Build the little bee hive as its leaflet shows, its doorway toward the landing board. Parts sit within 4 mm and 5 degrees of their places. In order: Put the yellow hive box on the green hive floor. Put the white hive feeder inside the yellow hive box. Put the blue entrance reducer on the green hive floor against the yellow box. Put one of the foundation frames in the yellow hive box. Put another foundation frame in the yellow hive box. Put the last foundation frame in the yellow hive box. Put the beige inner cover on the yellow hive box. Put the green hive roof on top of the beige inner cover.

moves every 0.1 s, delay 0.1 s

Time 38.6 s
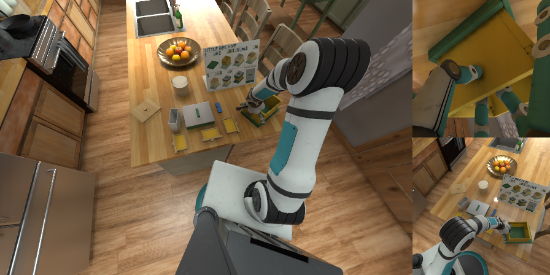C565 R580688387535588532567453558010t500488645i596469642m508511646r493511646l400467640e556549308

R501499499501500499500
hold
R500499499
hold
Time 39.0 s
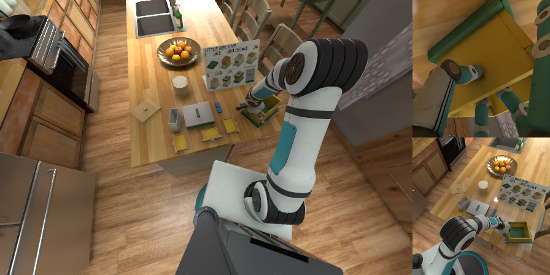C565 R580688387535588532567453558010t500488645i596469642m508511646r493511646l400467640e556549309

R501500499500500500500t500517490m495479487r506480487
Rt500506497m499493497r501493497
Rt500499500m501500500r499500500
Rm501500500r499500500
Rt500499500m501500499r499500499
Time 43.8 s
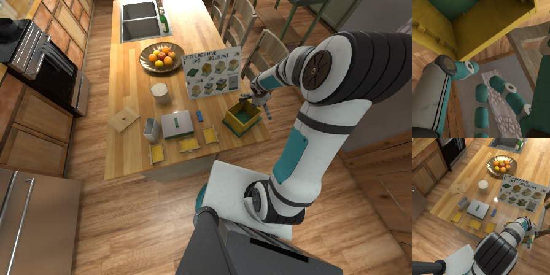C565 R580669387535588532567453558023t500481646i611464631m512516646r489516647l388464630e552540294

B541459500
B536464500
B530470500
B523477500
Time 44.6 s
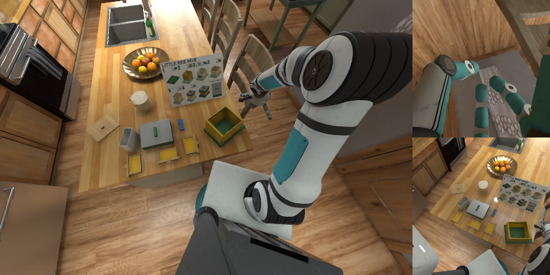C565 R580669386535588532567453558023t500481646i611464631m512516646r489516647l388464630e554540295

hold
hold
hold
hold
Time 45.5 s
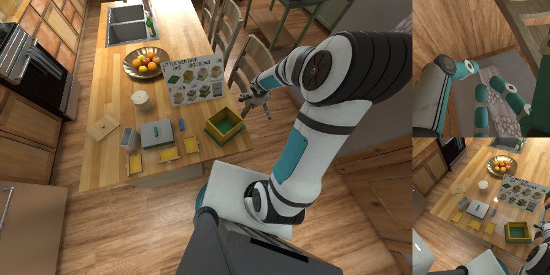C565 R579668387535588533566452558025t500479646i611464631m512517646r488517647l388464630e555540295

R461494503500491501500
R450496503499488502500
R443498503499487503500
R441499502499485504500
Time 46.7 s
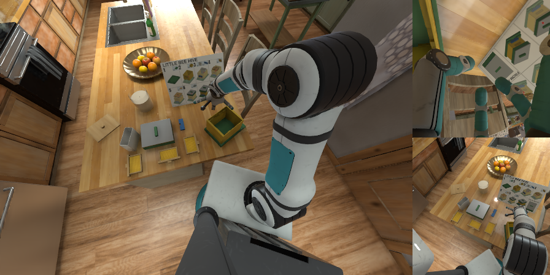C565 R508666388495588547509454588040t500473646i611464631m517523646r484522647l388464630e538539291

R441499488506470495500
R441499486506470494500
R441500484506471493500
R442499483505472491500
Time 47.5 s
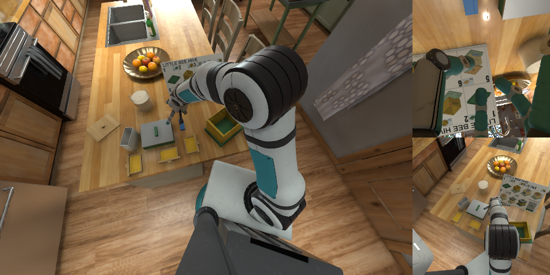C565 R454666376474586544431452554040t500473646i611464631m517523646r484522647l388464630e520544290

R445500476496481491500
R445502475494483493500
R445503474492485495500
R447504473490485497500
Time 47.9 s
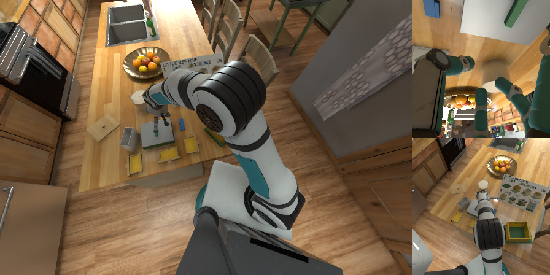C565 R429667365475591532412465532040t500473646i611464631m517523646r484522647l388464630e509551290

R448505472489485499500
R449509471491485501500
R451512470493486502500
R457516472495488503500
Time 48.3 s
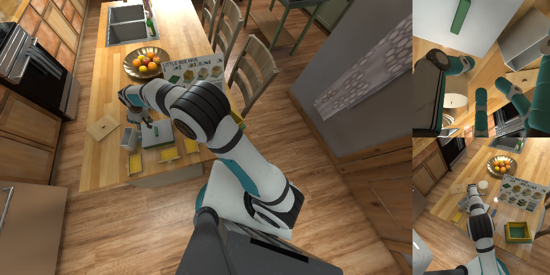C565 R405670352473596512405472515040t500473646i611464631m517523646r484522647l388464630e496563292

R464519476496491503500
R475522482498494502500
R485522488499496501500
R493516494
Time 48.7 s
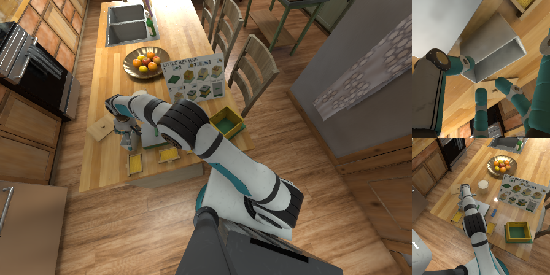C565 R389679341470595502405470503040t500473646i611464631m517523646r484522647l388464630e487575292

R498510497
R500504499500500500500
hold
hold
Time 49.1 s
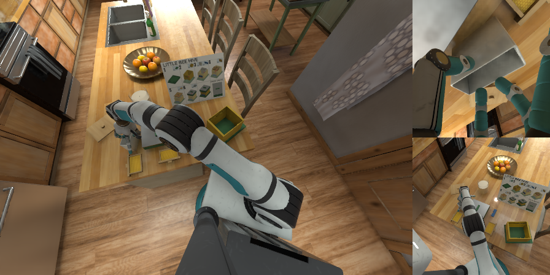C565 R386684339470595501405470501040t500473646i611464631m517523646r484522647l388464630e485580292

R502499499
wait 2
R501504500t500501500i502499498m499499500r501498500
R501510499t500504500m497497500r503496500
R502514499r503496500
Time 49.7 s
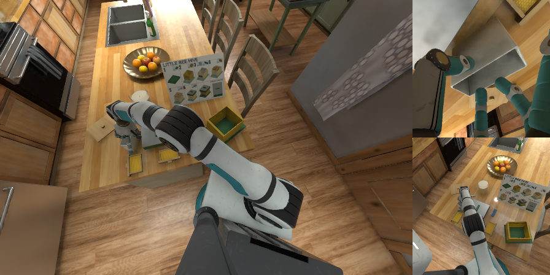C565 R386686340470595501405470502039t500473646i611464631m516522646r484522647l388464630e485580292

R502516499t500504500m497497500r503496499
R501513499t500504500m497496500r504495499
R501508499t500504500r503496500
Rt500504500m498496500
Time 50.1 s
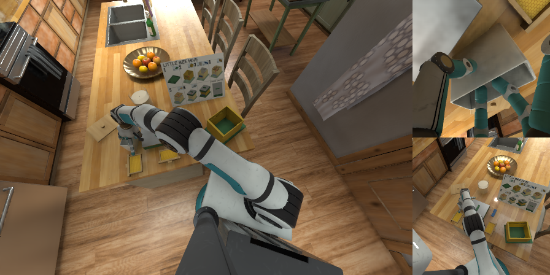C565 R386692339470595501405470501027t500478646i612464630m513519646r488517646l388464630e483584293

Rt500504500m497496500r503496500
Rt500504500m497496500r503496500
Rt500504500m497496500r503496500
Rt500504500m497496500r503496500
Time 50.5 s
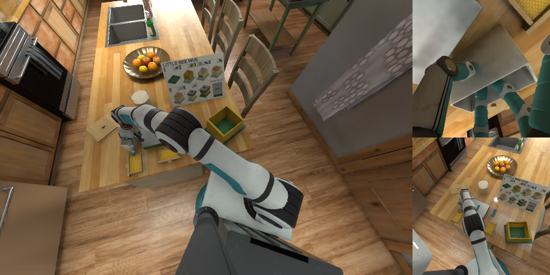C565 R386693339470595501405470502018t500483646i612464630m510514647r491513647l388464630e483584293

Rt500504500m497496500r503496500
Rt500504500m497496500r503495500
Rt500504500m497495499r504495499
Rt500504500m497495500r505494501
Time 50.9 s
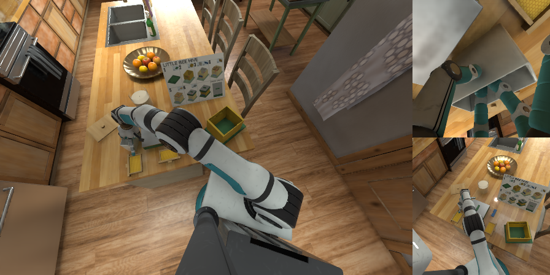C565 R386693339470595501405470502008t500488646i612464630m508510647r493509648l388464630e483584293

Rt500505500m496495499r505494501
Rt500503500m495495502r504496501
Rt500505497i501500499m493493498r506493495
Rt500515489i498501501m489487488r512485487l504501504
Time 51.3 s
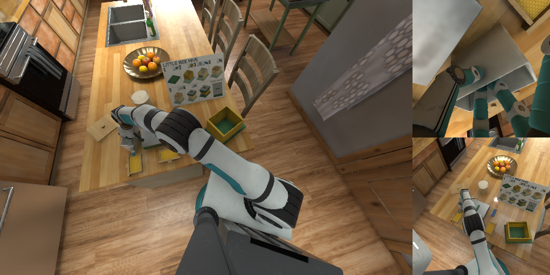C565 R386693339470595501405470502003t500491647i612464630m507507650r494506651l388464630e483584293

Rt500524480i495502504m484480478r518477478l506502505
Rt500527478i493502506m483479476r519476476
Rt500525480i495502504m483479478r519475478l506502505
R501494499t500524482i497501503r519474479l506502505
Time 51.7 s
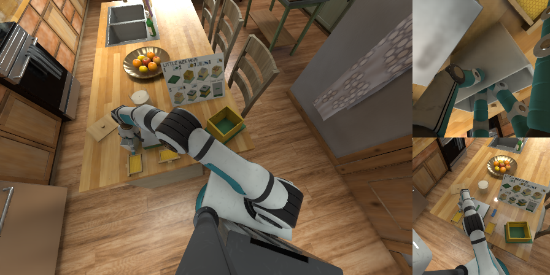C565 R386693339470595501405470502000t500494644i604466637m506506647r495505649l393465634e483584293

R501488499i497501502l506502505
R501481499i497501502r519474478l506502504
R501477500
R501480500r519474477l503501502
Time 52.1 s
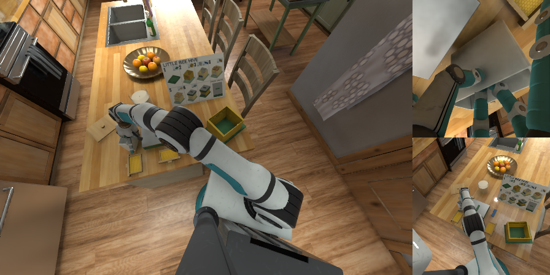C565 R386687339470595501405470502000t500494644i598468641m506506647r496505650l400468640e484582292

R502488499l505502503
R501494499
hold
Rt500523482m483479479r520473476l503501502
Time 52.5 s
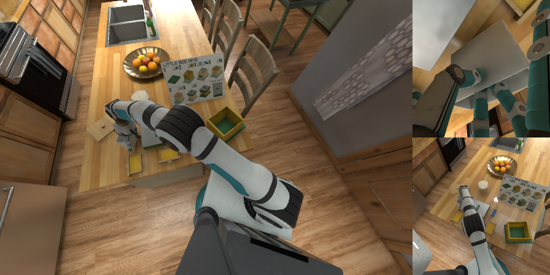C565 R386683340470595501405470502000t500494644i596469642m506506647r496505650l405469642e485579292

hold
R502498499i506498496m483479480l494498495
hold
Ri506498496l492497494
Ri506498496l489496492
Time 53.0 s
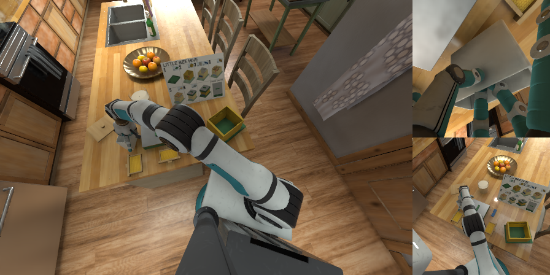C565 R386683339470595501405470502000t500493644i600468640m506506647r496505650l402468640e485579292

Ri506498495l488496491
Rl490497492
Ri506498495
hold
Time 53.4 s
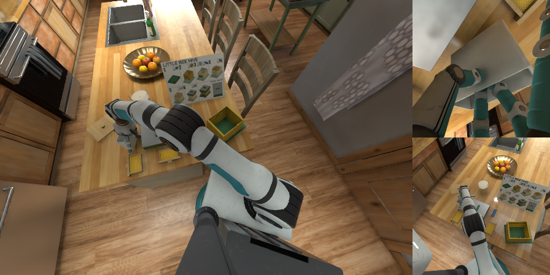C565 R386683339470595501405470502000t500493644i604466637m506506647r496505650l390464631e485579292

hold
hold
R501492499
R503484499
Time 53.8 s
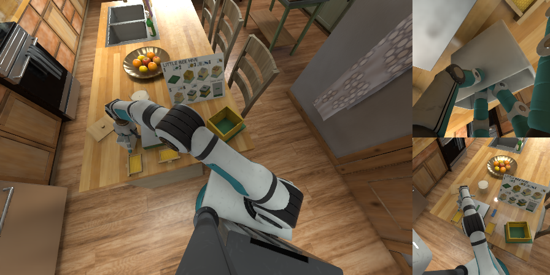C565 R387682339470595501405470502000t500493644i607465634m506506647r496505650l388464630e485579292

R508471500500499501500
R514460502500498501500
R527455503500496500500
R540457505500494500500
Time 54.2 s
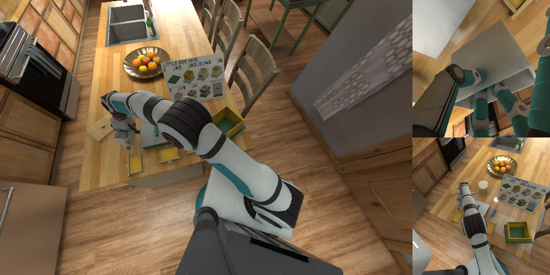C565 R391669340469595500405469499000t500493644i608465634m506506647r496505650l388464630e490571290

R550466507500493501500
R556476508500491501500
R560485509500490500500
R561491509500490500500
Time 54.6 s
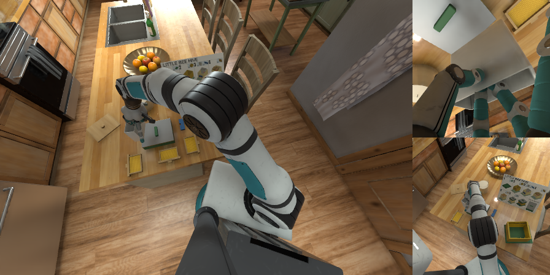C565 R413655344468595497406468487000t500493644i608465634m506506647r496505650l388464630e504553288

R562496509500490501500
R562499509500490501500
R562500509500490500500
R562500508501490500500
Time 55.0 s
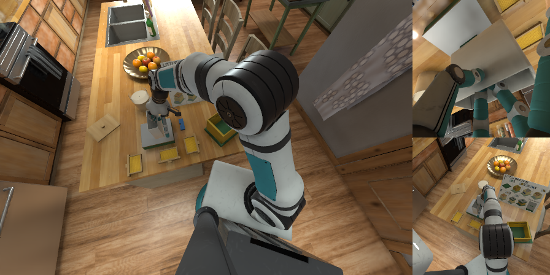C565 R440654348467594492410466473000t500493644i608465634m506506647r496505650l388464630e519544288

R562499508501490500500
R562499508500490501500
R562500509500490501500
R562500509500490500500
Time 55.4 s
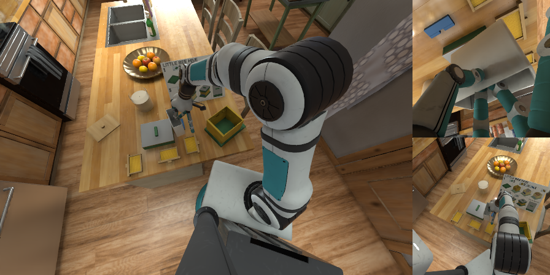C565 R467654352467594488416465459000t500493644i608465634m506506647r496505650l388464630e531539287

R561499508500490500500
R561499508500490501500
R562500508500490500500
R561499509500491500500
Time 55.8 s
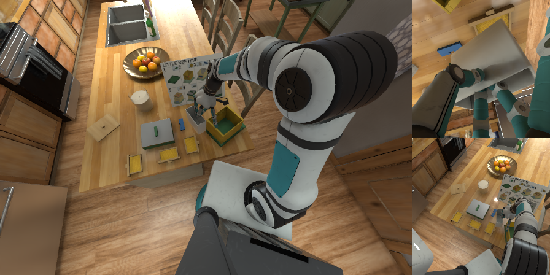C565 R494655356467593483424463447000t500493644i608465634m506506647r496505650l388464630e540537287

R558499508500493500500
R553500507500495500500
R543502505
R533505504500499499500
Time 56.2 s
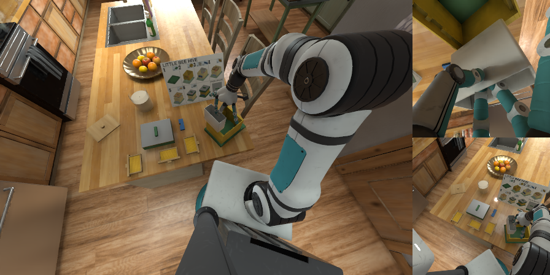C565 R518655360468593480429463440000t500493644i608465634m507506647r496505650l388464630e548537289

R520513502
R509520500
R503518500
R502511499
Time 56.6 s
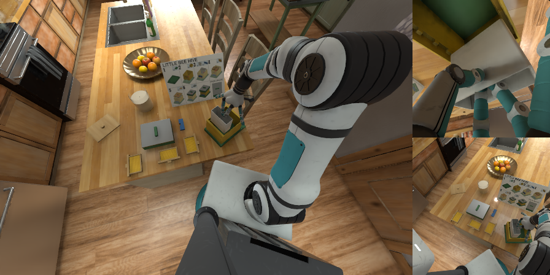C565 R526662361469593480430463439000t500494644i608465634m506506647r496505650l388464630e551539294

R501504499500500500500
R501500498
hold
hold
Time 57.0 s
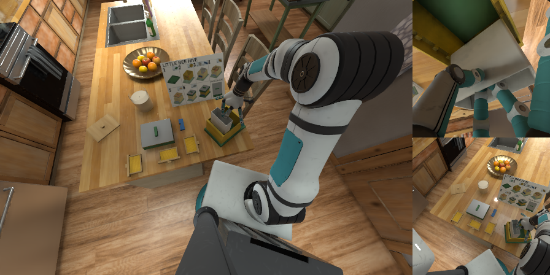C565 R526664361469593480430463439000t500494644i608465634m506506647r496505650l388464630e551540296

R498499498
R496499497500501500500
R497502497
R500506498
R501513498
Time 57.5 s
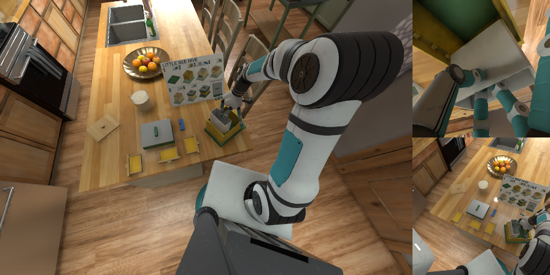C565 R524665360469593480429463440000t500494644i608465634m506506647r496505650l388464630e550540296

R501519499
R501525499
R501529499501500501500
R501530498
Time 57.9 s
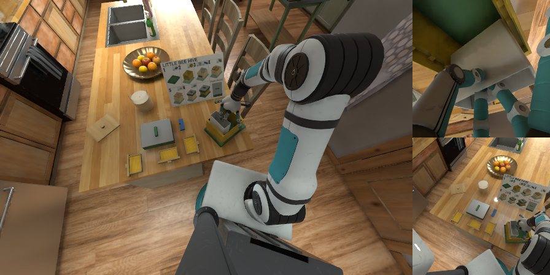C565 R524673361469593480429463440000t500494644i608465634m506506647r496505650l388464630e550543301

R501527498
R501522498
R501517499
R501512499
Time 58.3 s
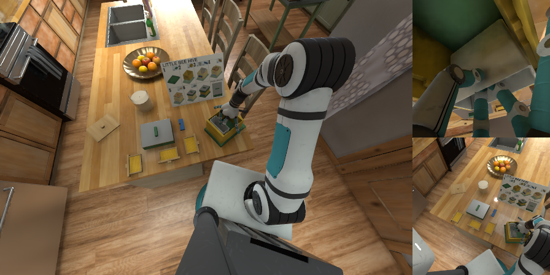C565 R524686360468593480429463440000t500494644i608465634m507506647r496505650l388464630e549549308

R501507499
R500502499i505498495
Ri505497495
R500500499i505496495
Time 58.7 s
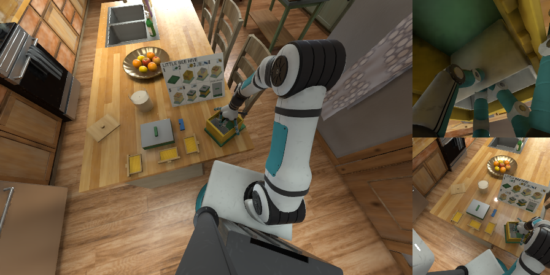C565 R524690360468593480429463440000t500494644i610465632m507506647r496505650l388464630e549551310

Ri504496495
Ri504496495
Ri504498495
Rt500518487i503499497m487484486r515479483
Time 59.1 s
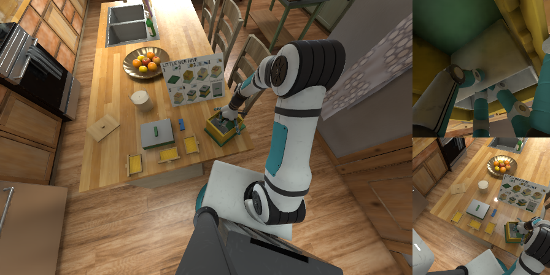C565 R524690360468593480429463440000t500494644i614461628m506506647r496505650l388464630e549551310

Rt500506496i500501501m495494496r506492495
Rt500499500i499501502m500501500r500500499
Rr498502499
Rm500500499r499501497
Rt500499500m500500499
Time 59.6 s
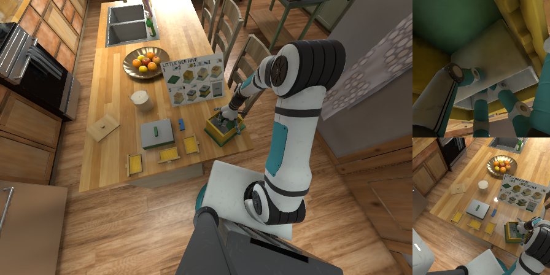C565 R524690360468593480429463440003t500492645i613462628m508508648r494508650l388464630e549551310

Rt500497500m501501499r499502498
Rt500492500m503505499r497505498
Rt500490501i501501500m502504499r496506498l499500500
Rt500494502i500501500r497505499
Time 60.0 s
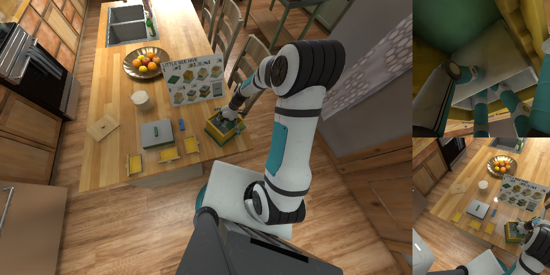C565 R524690360468593480429463440010t500487645i613462629m509510647r492510647l388464630e549551310

R501500499500500500500t500498502i500502500m500502500r499502500
Rt500502501i500501500l501500500
Rm499500500
hold
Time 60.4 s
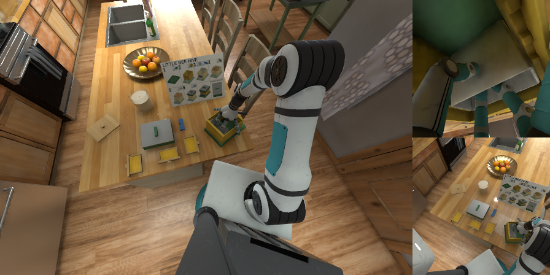C565 R525690360468593480429463440016t500484647i612464629m510513647r490513646l388464630e549551310

Rr500499500l499499499
R500497498
R500492499501500500500
R501485499502500500500
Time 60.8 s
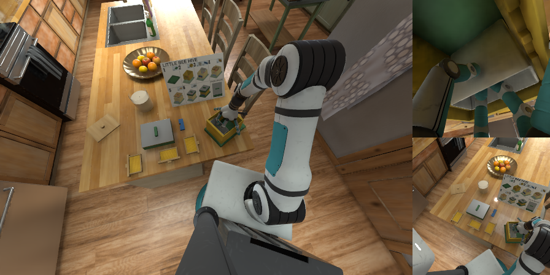C565 R524690360468593480429463440015t500485647i613464629m509512647r491513646l387463629e549551310

R501472498505500500500
R500460498507499501500
R493453503509498501500
R485454509510496501500
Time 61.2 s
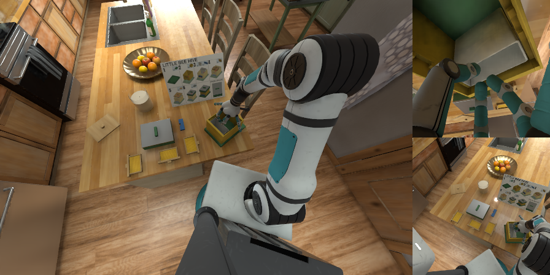C565 R524676361468594488430468436015t500485647i613464629m509512647r491513646l387463629e550543301

R471463516509494502500
R459475522507494503500
R450488523502498508500
R446498521496504513500
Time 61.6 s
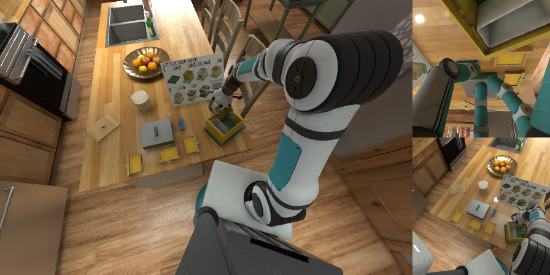C565 R509662370465594497436474428015t500485647i613464629m509512647r491512646l387463629e546538293

R445506517491507515500
R444512512488509517500
R445521507486510517500
R449530503484510517500
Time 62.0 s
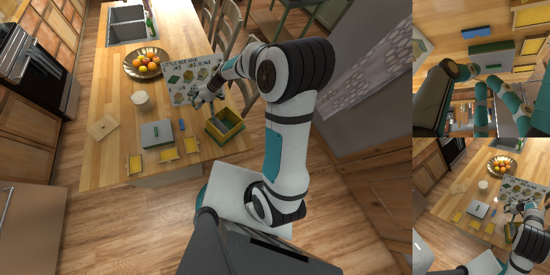C565 R483665376444582489437450441015t500485647i613464629m509512647r491512646l387463629e540548305

R457539500482511516500
R466545498482512514500
R477547497483512512500
R486546496485511510500
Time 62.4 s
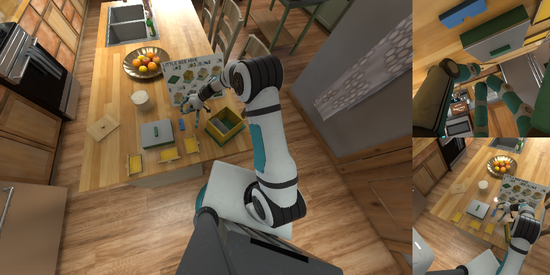C565 R464683376426564479443424468015t500485647i613464629m509512647r491512646l387463629e532566320

R493540497489509506500
R498533498494505503500
R500522498497503502500
R501513498
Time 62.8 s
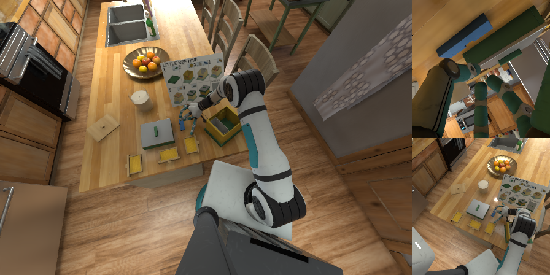C565 R460699375419555478447417485015t500485647i613464629m509512647r491512646l387463629e530583328

hold
R501500499500500500500
R501499499
hold
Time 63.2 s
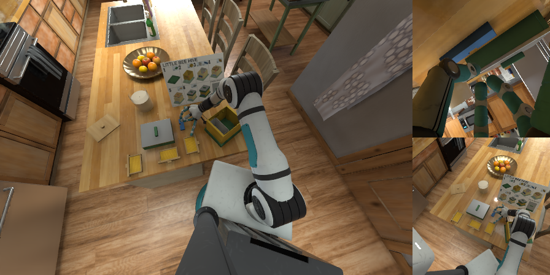C565 R460701376419554479447416486015t500485647i613464629m509512647r491512646l387463629e530586330

hold
Rt500519491i497501502m500501500r500501500l503501502
Rt500525483i485504511l514505511
Rt500527477i485504511l514505511
Rt500523474i485505510l515505510
